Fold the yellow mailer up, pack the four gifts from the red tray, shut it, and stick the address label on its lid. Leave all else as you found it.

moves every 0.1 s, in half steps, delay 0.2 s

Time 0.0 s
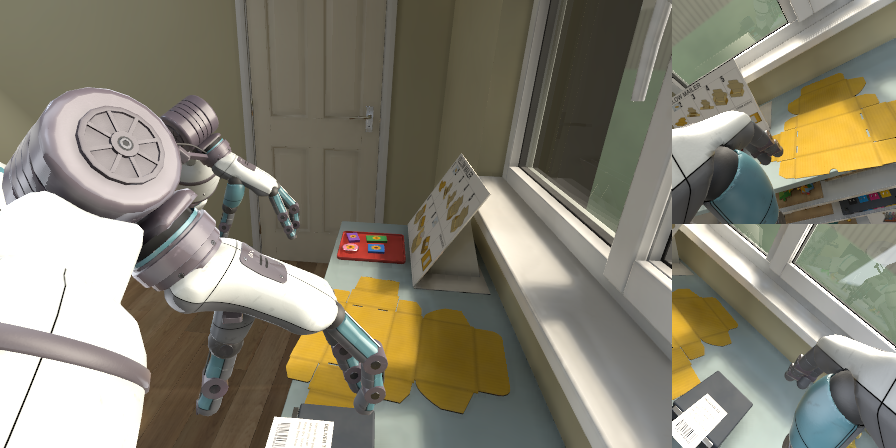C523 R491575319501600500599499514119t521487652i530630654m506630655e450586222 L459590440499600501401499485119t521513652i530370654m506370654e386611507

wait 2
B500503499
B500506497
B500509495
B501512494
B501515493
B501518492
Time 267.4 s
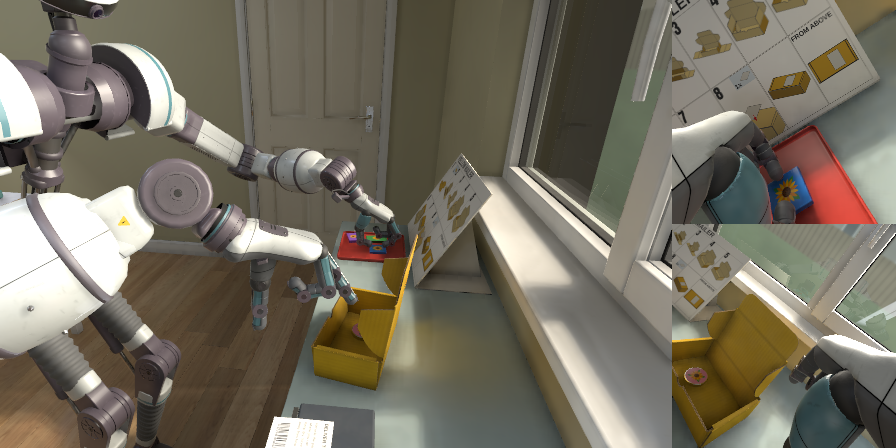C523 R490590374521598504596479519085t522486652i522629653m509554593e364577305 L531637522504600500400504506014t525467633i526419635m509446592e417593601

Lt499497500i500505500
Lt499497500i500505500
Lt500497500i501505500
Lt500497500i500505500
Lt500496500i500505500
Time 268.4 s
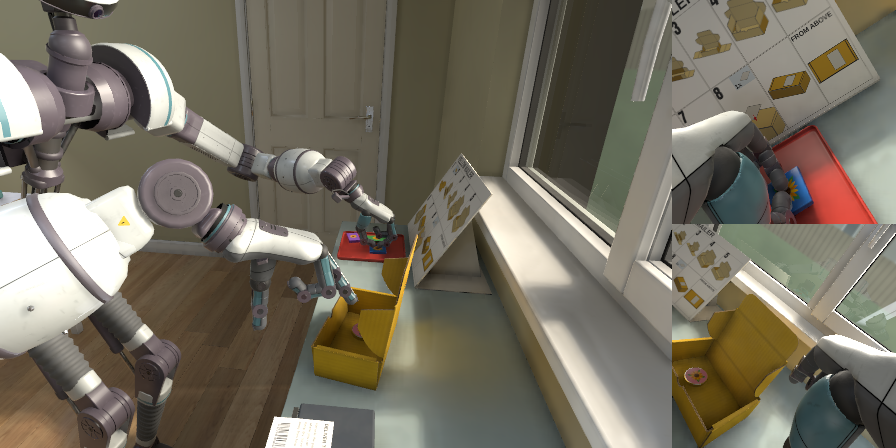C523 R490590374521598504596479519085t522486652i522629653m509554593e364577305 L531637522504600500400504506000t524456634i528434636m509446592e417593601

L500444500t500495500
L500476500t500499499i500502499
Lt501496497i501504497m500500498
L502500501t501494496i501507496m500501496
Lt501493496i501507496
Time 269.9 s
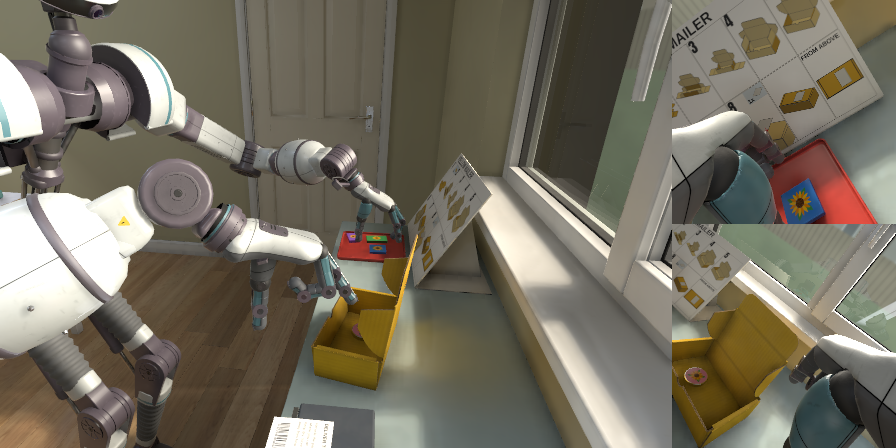C523 R490590374521598504596479519085t522486652i522629653m509554593e364577305 L531628522504600500400504506103t522505654i528377655m505385655e419590602

Lt499503499i500496499
Lt500496501i500504500m500501499
L500502500t500491502i500509501m500506500
L501504498t500489501i500512501m500510500
Lt500489500i500510500m500511500
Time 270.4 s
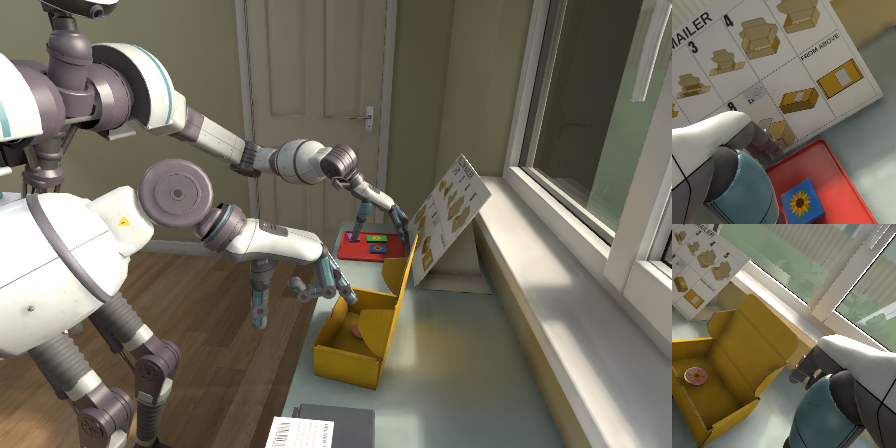C523 R490590374521598504596479519085t522486652i522629653m509554593e364577305 L531628522504600500400504506117t522511653i530374654m506372654e419590602

L500504497t500490500i500510500m500511500
Lt500490500i500510500m500511500
L500504497t500490500i500511500m500511500
L501504498t500489500i500511500m500511500
L501504498t500491500i500505500m500510500
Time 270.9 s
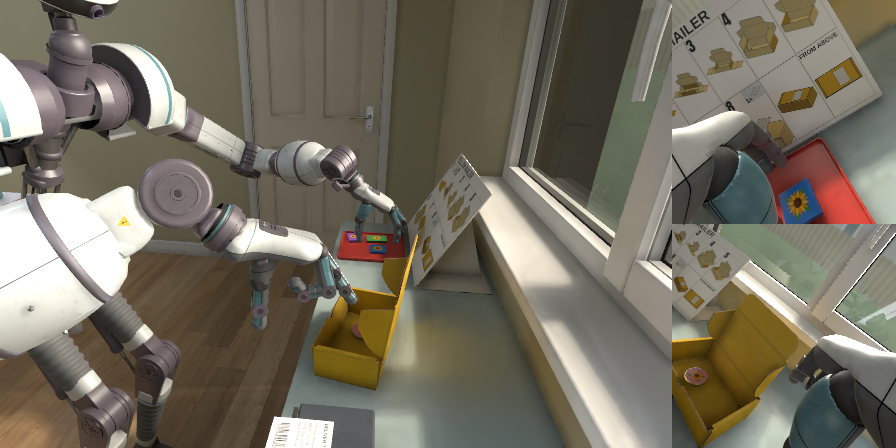C523 R490590374521598504596479519085t522486652i522629653m509554593e364577305 L531629522504600500400504506084t522494654i529392655m506389654e419590602

L501504498t500498500i500504500m500505500
Lt500498500m500504500
L501504498t500501500m500501500
Lt500495500i500504500m500502500
L500504497t500499500i501500500
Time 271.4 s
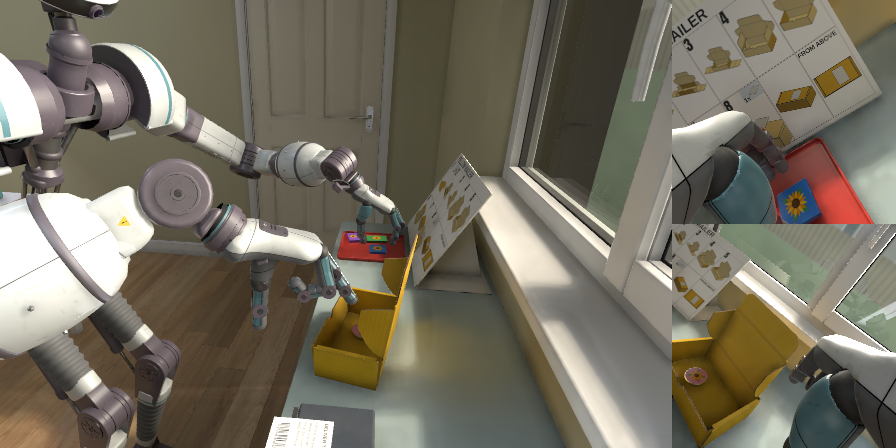C523 R490590374521598504596479519085t522486652i522629653m509554593e364577305 L531630521504600500400504506065t522485654i529401655m506400654e419591601

Lt500498500i500501500
L500504497500500503500i500498500
L501504498i500499500
L501504498
L501504498
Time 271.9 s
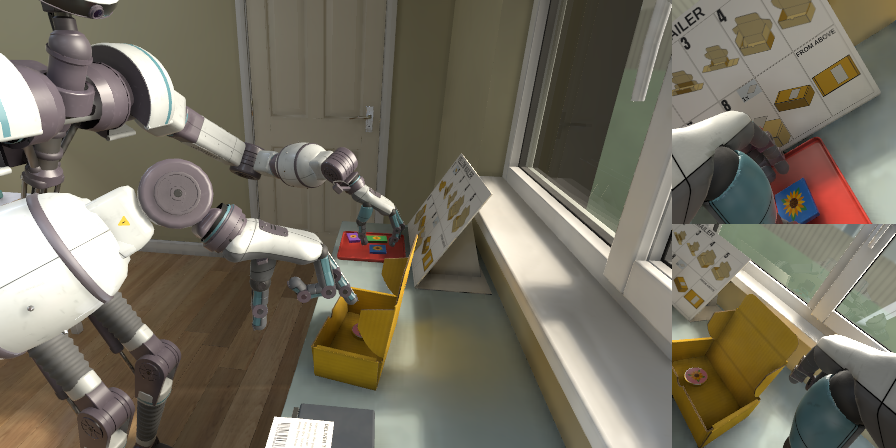C523 R490590374521598504596479519085t522486652i522629653m509554593e364577305 L531630521503600500400503506061t522483654i530401655m506401654e419591601

L500506500
L500508500
L500510500
L500510500
L500512500
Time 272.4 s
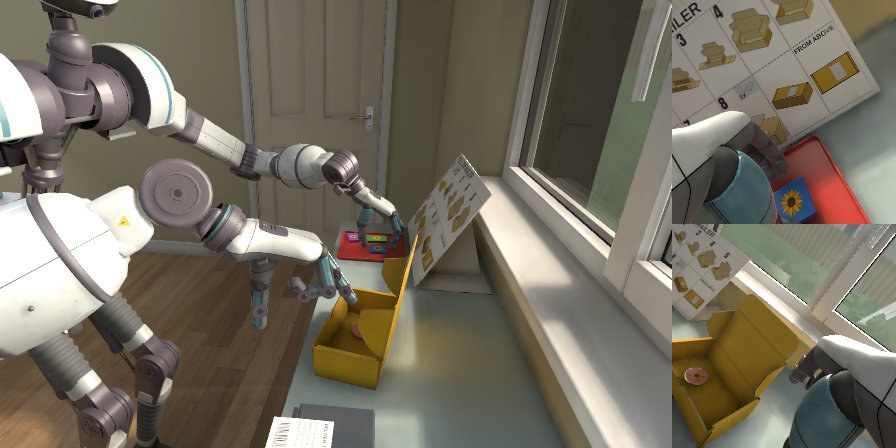C523 R490590374521598504596479519085t522486652i522629653m509554593e364577305 L531632521502600500400502506062t522483654i530401655m506401654e419592600

L500512500
L500514500e497500503
L499512502
L499512502
Lt499501500
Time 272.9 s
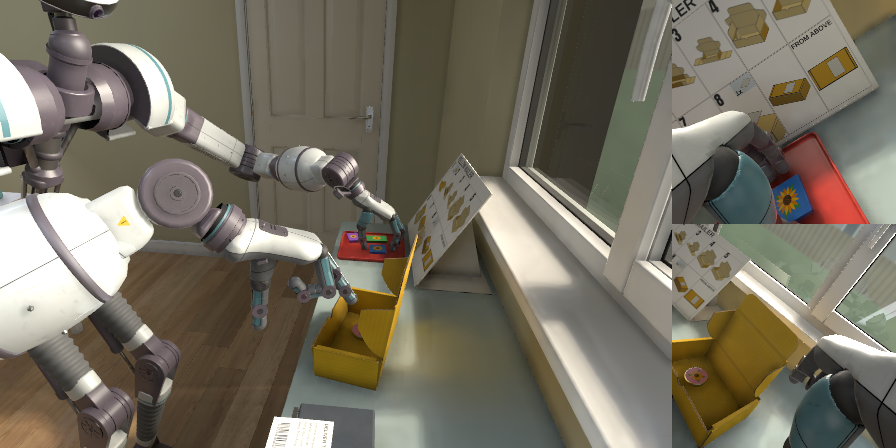C523 R490590374521598504596479519085t522486652i522629653m509554593e364577305 L531634520502600500400502506061t522483653i530401655m506401654e419593600

hold
hold
L500508500
L500506500t499499500i500502500m500502500
Lt500495500i500505500m500505500
hold
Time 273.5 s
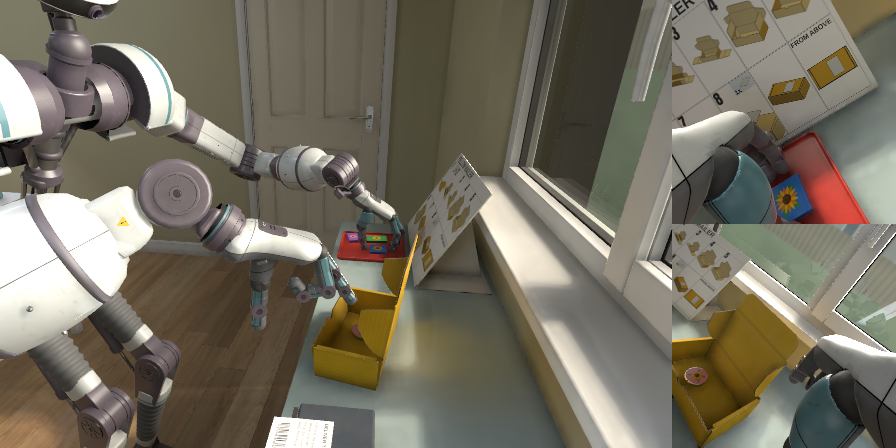C523 R490590374521598504596479519085t522486652i522629653m509554593e364577305 L531634520501600500400501506061t522482653i530401655m506401654e419592600

Li500505500m500505500
Lt500495500i500505500m500505500
Li500505500m500505500
Lt500495500i500505500m500505500
Lt500494500i500505500m500505500
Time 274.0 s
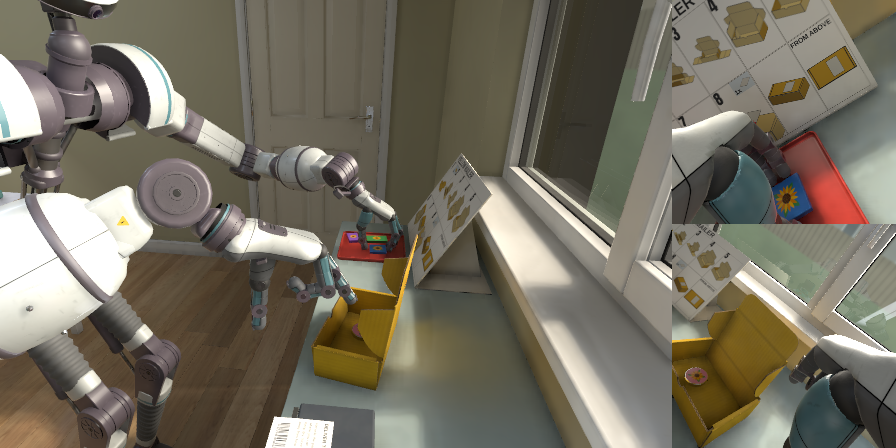C523 R490590374521598504596479519085t522486652i522629653m509554593e364577305 L531634520502600500400502506052t522481653i530409655m506409654e419592600

Li500505500m500505500
Lt500494500i500505500m500505500
Lt500496500i500502500m500501500
Lt500492499i500503499m500501499
Lt500491499
Lt500490498i500504499m500503499
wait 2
L502502501i500505499
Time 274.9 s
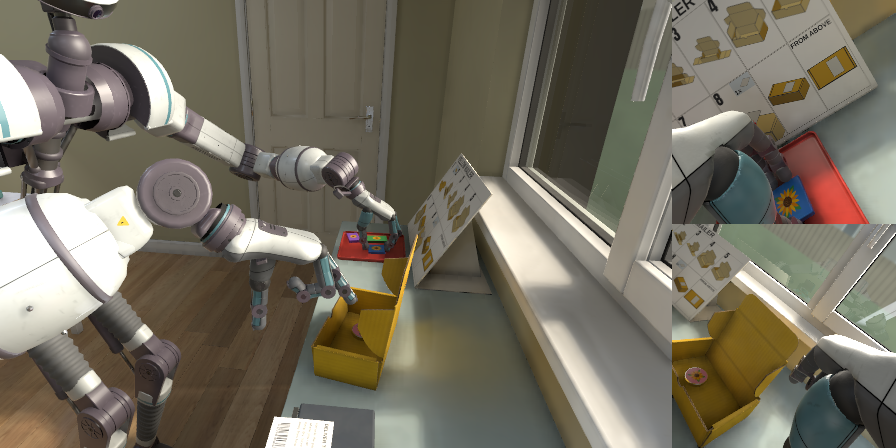C523 R490590374521598504596479519085t522486652i522629653m509554593e364577305 L531634520502600500400502506043t521478653i530415654m506415654e419592600

L502496501
L502488501
L500482500
L500474500t500496500
L500470500t500497500i500502500m500502500
L500478500t500503501i500498501m500500501
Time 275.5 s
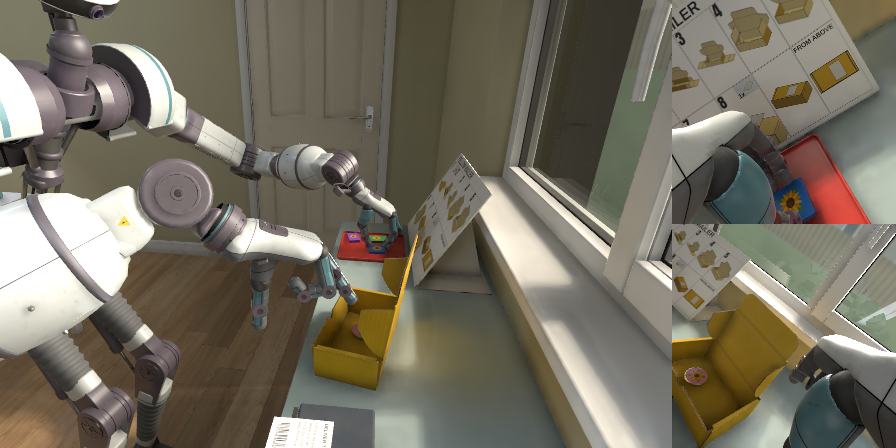C523 R491590374521598504596479519085t522486652i522629653m509554593e364577305 L531632521502600500400502506032t522470652i530419654m506417654e419592601

L500492500t500500501i500501501m500503501
Lt500497501i500502501m500504501
Li500504500m500505500
Lt500495500i500505500m500506500
Lt500495500i500505500m500506500
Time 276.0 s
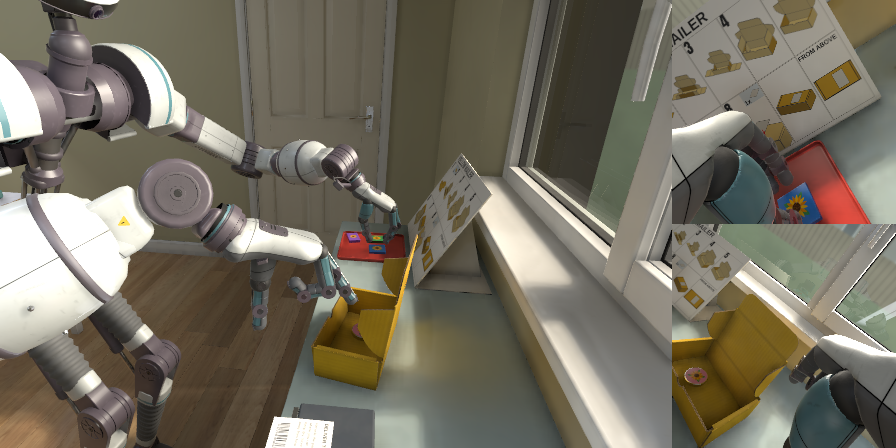C523 R490590374521598504596479519085t522486652i522629653m509554593e364577305 L531628521502600500400502506027t522468653i530421655m506421655e420590601

Lt500495500i500505500m500505500
Lt500496500i500505500m500506500
Lt500495500i500505500m500506500
Lt500495500i500505500m500506500
Lt500495500i500506500m500505500
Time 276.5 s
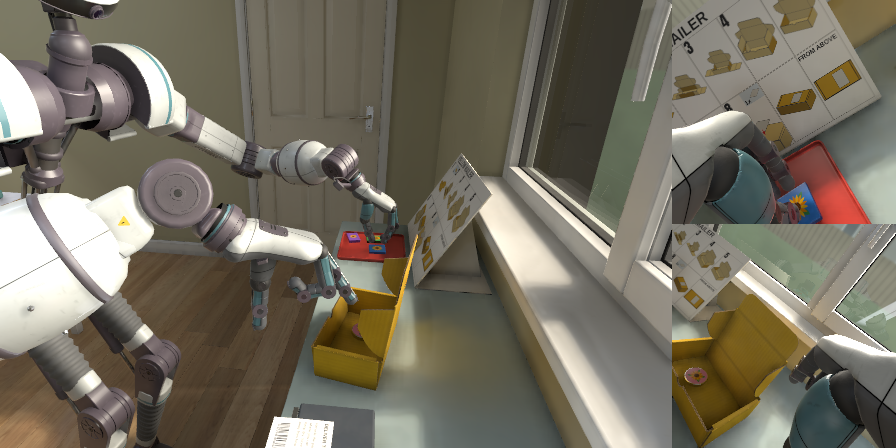C523 R490590374521598504596479519085t522486652i522629653m509554593e364577305 L531628521502600500400502506012t522462653i530428655m506429655e420590601

Lt499495500i500505500
Lt499496500
Lt499502501i500494502m500503497
Lt499521503i498475504m501512483
Lt500538503i496455503m502516460
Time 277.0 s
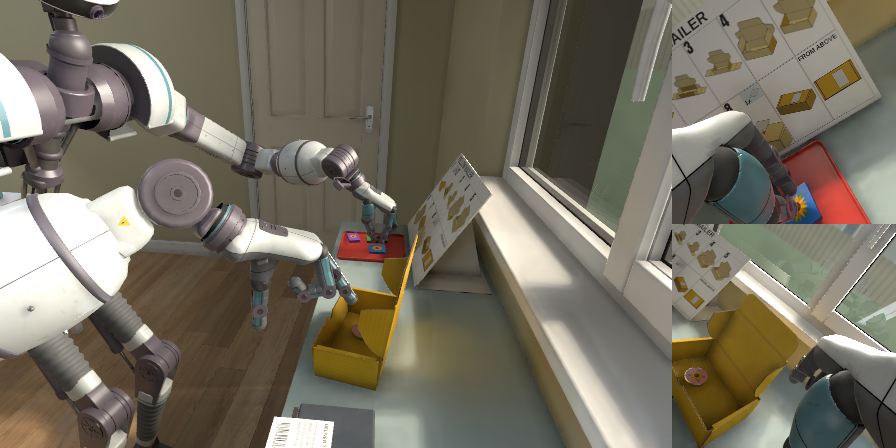C523 R490590374521598504596479519085t522486652i522629653m509554593e364577305 L531628521502600500400502506000t521455653i530435655m506435655e420590601

Lt501551498i495453498m502509450
Lt501539496i493461494m501499461
hold
Lt500510498i497486496
Lm500498496
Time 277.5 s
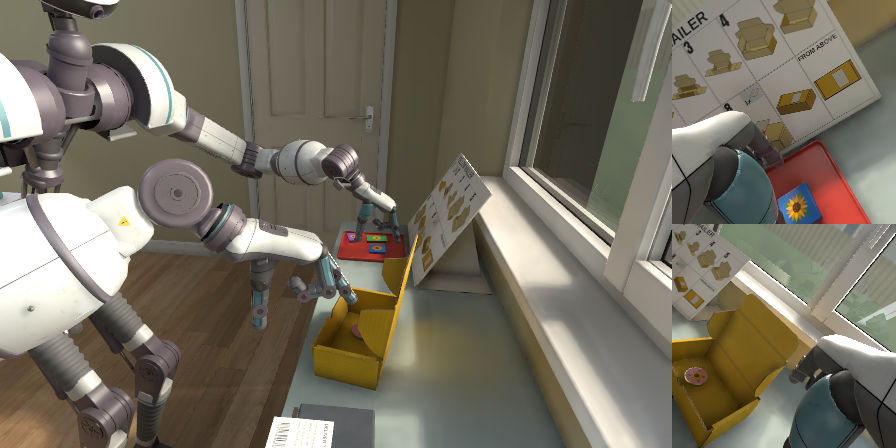C523 R490590374521598504596479519085t522486652i522629653m509554593e364577305 L531628521502600500400502506073t521508654i523380656m508449599e420590601

hold
Lt500496501i500504501
L500502500t500492502i500508502
L500504500t500489501i500510501
Lt500488501i500510501
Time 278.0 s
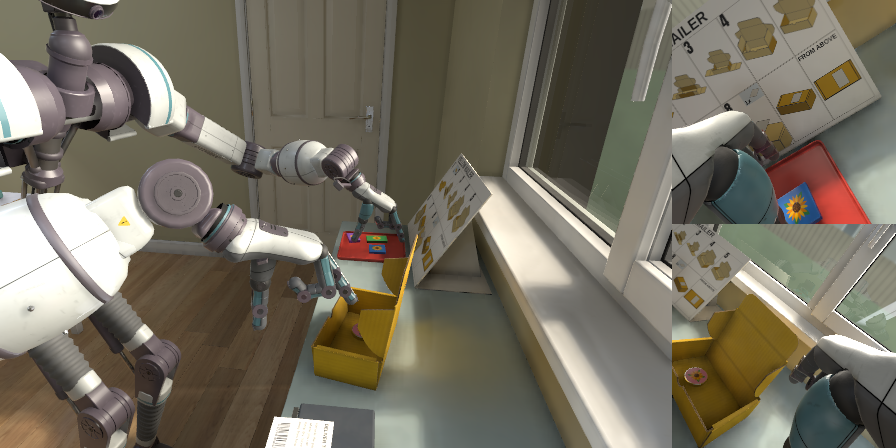C523 R490590374521598504596479519085t522486652i522629653m509554593e364577305 L531628521502600500400502506082t521512652i522374654m508446593e420590601

L500504500i500510500
L500504500t500495499i500510500
L500506500t500498498i500511499
L499504502t500495499i500511494
L499504502t500492500i501510489
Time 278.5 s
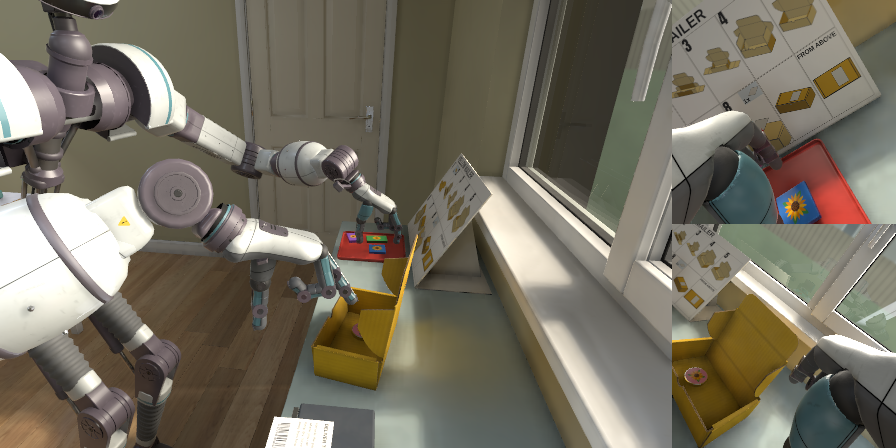C523 R490590374521598504596479519085t522486652i522629653m509554593e364577305 L531629521502600500400502506059t522498654i522391655m508446593e420591601

L502504501t500491499i501505492
L502504501t500490493i501503493
L500504500t502490488i500500498
L500504500t501494498i501505497m500500498
L500504500t499504505i500500499m500500499
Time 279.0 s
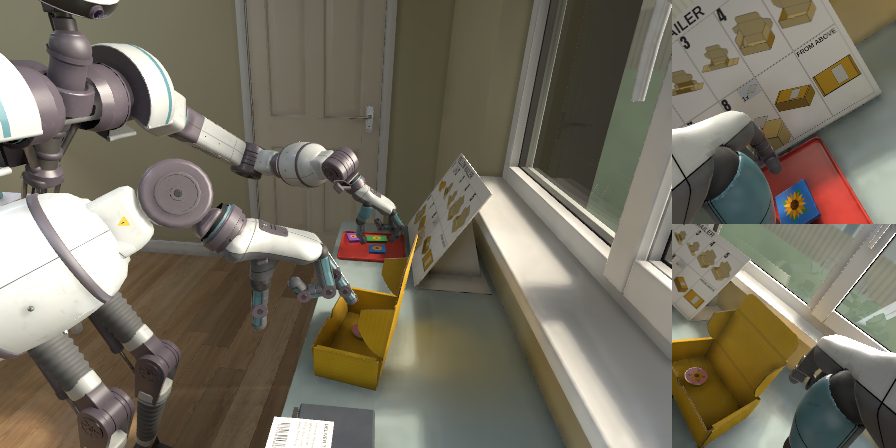C523 R490590374521598504596479519085t522486652i522629653m509554593e364577305 L531630521502600500400502506040t522485650i523403643m508446593e420591601

L499504502t500501500i500500499
L499504502t500497495i500501500
L500504500t500489493i501506499m500500497
L502504501t500487496i502511498m501500496
L500504500t500502496i500497500m500500501
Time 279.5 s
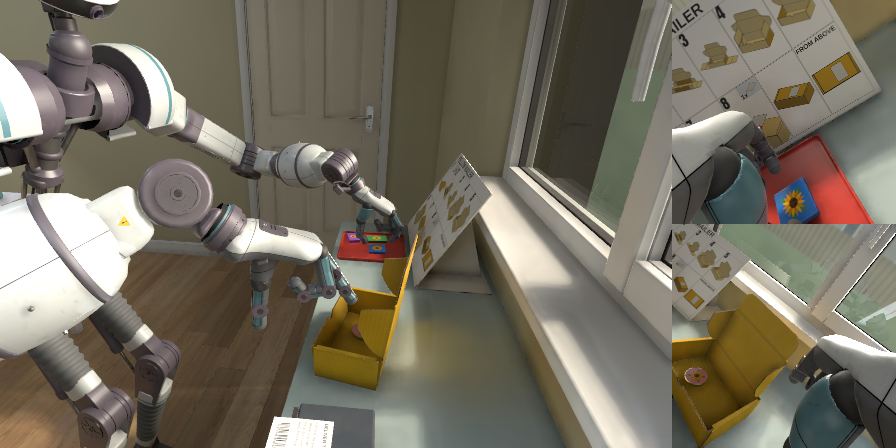C523 R490590374521598504596479519085t522486652i522629653m509554593e364577305 L531631521502600500400502506035t523481645i523405642m508446592e419591601

L499504502t499505500i499496500
L500504500t500508499i499492501
L500504500t500503498
L500506500
L499506502t500500498
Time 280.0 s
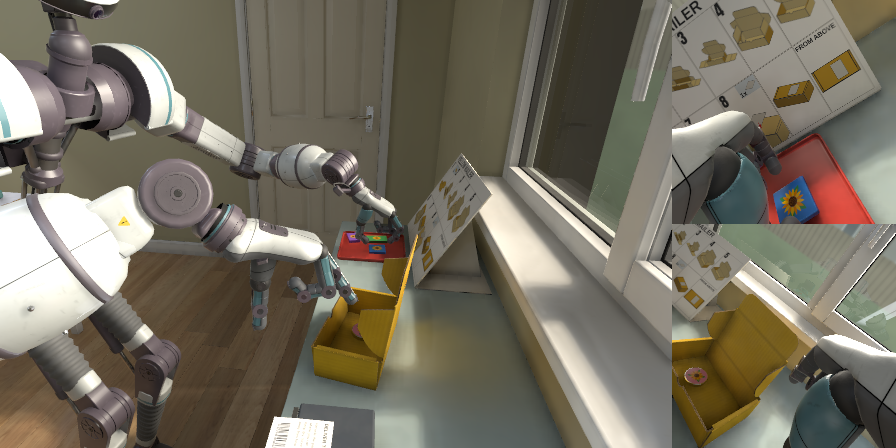C523 R490590374521598504596479519085t522486652i522629653m509554593e364577305 L531632521502600500400502506034t523480642i523405641m508446593e419591601

hold
hold
hold
L499512502500498500500
L499522504500496500500
L499524502
